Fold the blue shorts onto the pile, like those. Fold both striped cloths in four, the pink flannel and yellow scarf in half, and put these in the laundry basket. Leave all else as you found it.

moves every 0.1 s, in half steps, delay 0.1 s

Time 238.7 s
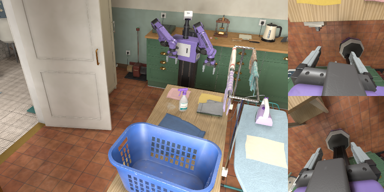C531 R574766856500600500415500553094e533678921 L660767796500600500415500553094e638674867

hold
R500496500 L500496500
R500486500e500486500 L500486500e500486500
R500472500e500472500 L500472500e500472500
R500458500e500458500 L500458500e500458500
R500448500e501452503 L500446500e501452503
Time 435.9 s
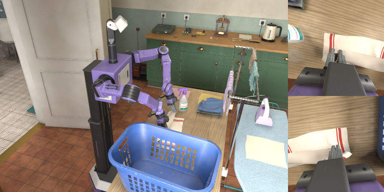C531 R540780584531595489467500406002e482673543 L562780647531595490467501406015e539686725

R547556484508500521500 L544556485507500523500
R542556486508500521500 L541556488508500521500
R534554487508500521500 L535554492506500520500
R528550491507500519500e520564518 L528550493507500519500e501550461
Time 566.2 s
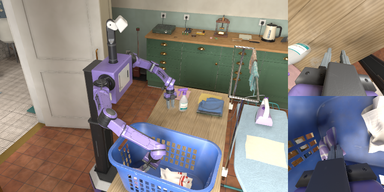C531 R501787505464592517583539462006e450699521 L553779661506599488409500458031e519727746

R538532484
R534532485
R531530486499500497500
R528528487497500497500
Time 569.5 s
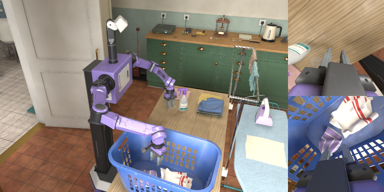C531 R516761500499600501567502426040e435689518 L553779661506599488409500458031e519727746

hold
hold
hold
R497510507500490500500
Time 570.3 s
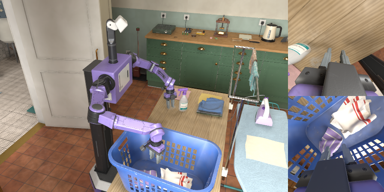C531 R515763502500600500574500433040e434690518 L553779661506599488409500458031e519727746

R496546522500464500500
R495554524500460500500
R497560525500458500500e506520501 Le499500502
R498570523500456500500
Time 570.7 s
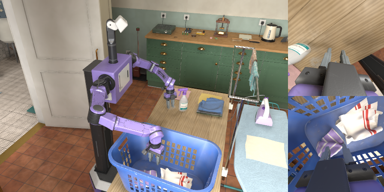C531 R514772507500600500588500453040e435692518 L553779661506599488409500458031e519727746

R501576522500456500500
R503586521502458501500
R503592521502460501500
R503588517500462500500
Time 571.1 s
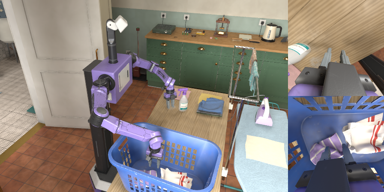C531 R514787511499600500598501479040e441697518 L553779661506599488409500458031e519727746

R501574512500468500500
R499556506500480500500
R499540502e511524505
R499530502e509518504
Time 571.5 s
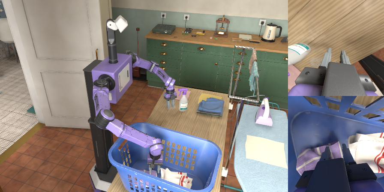C531 R515800513498600500600502497040e445700520 L553779661506599488409500458031e519727746

R500522500e507512503
hold
R500504500
hold
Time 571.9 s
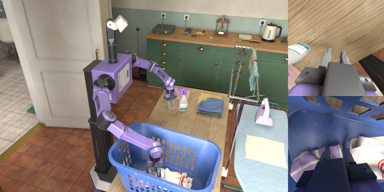C531 R515804513498600500600502497040e446702520 L553779661506599487409500458031e519727746

hold
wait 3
R500504500500500500495
R498504499
R496504500500500500494
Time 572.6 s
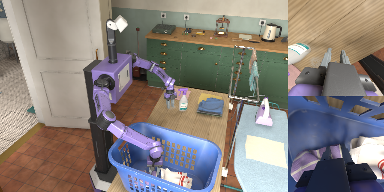C531 R515804513498600500600502497035e446702520 L553779661506599487409500458031e519727746

R494504499
R494504499500500500490
R491504500500500500490
R491504500500500500496
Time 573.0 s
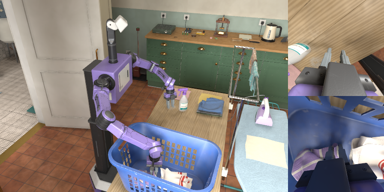C531 R514804513498600500600502498019e445702520 L553779661506599487409500458031e519727746

R491504500
R491504500500502500493
R489504499
R489504499
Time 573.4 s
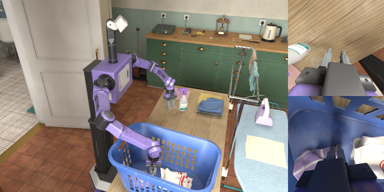C531 R513804513498600500600502497012e445702520 L553779661506599487409500458031e519727746

R489504499
R491504500500500500494
R492504498
R492504498
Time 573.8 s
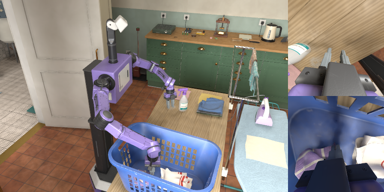C531 R511804513499600500600501497003e443701519 L553779661506599487409500458031e519727746

hold
hold
hold
R499472497 L501498498498500499500
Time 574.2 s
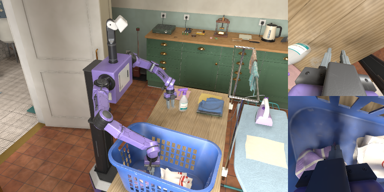C531 R511804513499600500600501497003e442701519 L553779661506599487409500458031e519727746

R500440496500504500500
R503414495 L501496498498502499500
R502408496501504498500 L501494498498502499500
R503408497501504498500 L502492496496502500500
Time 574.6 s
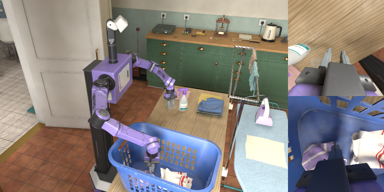C531 R511790512499600500600501495003e437696518 L553778661506599486409500458031e519726746

R506410496500506500500 L502492496496502500500
R506410496500506500500 L502492496496504500500
R506410496502508501500e478486501 L503492495496504500500
R505408498504514500500e480488500 L503490495494504499500
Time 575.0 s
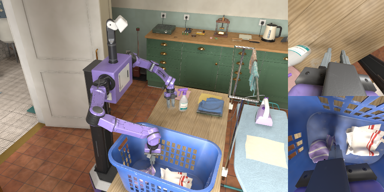C531 R512773511500600500600500491003e432692518 L554777660506598483408498460031e519726747

R504408500505518498500e483488499 L503490495494504499503e502490505
R506406501507520499500e487484500 L504488495494506499500
R506406501507522499500 L505486494494506499500
R508404502507522499500 L505486494492506498500
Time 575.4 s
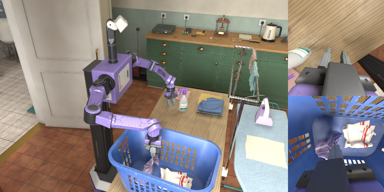C531 R513756511502600504598499479003e429690518 L555774659505598479407497463034e519724748

R508402502507522499500 L504484491491506500500e504488506
R508402502507522499500 L504484491491506500500
R509400504507522499500 L506482492491506500500
R509400504507522499500 L506482492492506498500
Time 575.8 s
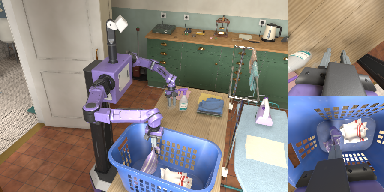C531 R514737512504600508594499465003e429686518 L555771657505596473406495467034e520723749

R509398504507524499500 L507480490492506498503
R509398504508524497500 L505480489491506500500e505486503
R509396504508526497500 L507478490491508500504e503490503
R510392507507526494500 L507478490489508499500e502488505
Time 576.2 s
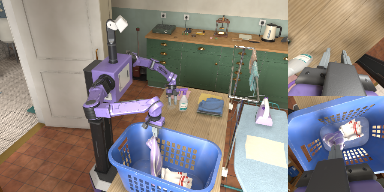C531 R516718512507599512587500450003e431682518 L557768655504595468404494472038e520721749

R513384510507526494500 L508478488487508499500e501488507
R512378512507528494500 L506476487487510499500e503484508
R514374513507528494500 L506476487487510500500e504484506
R515376516507528494500 L508474488487510500500e502486505
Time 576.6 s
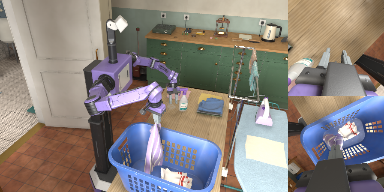C531 R518695514514598515576499436003e435674520 L558763653502592460403493478038e521718750

R516384518505526494500 L508476488487510500503e502488505
R511422514504518495500 L507482490
hold
L499498497498500499500
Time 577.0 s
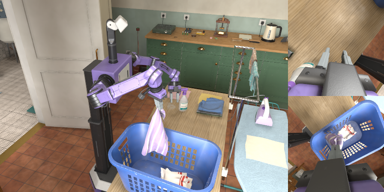C531 R521679517518597516568499427003e438667522 L559760651500589455402491483041e522717750

hold
hold
hold
L501500503
